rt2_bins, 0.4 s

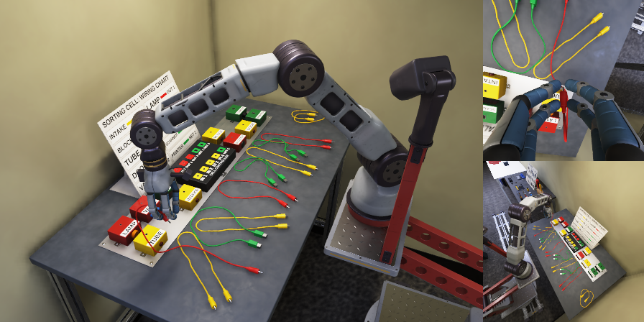R 796 403 176, -11 4 -99, -29 96 7, 5, tips 18 -11 147, 18 10 147, -18 12 147, -18 -12 147. Base. Camera 270 1028 930, 35 -72 -60, -91 -42 -2

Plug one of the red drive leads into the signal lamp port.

0 211 124 122 144 55 137 246 128 128 128 128 128 128 128 127 128 128 129 127 128 128 128
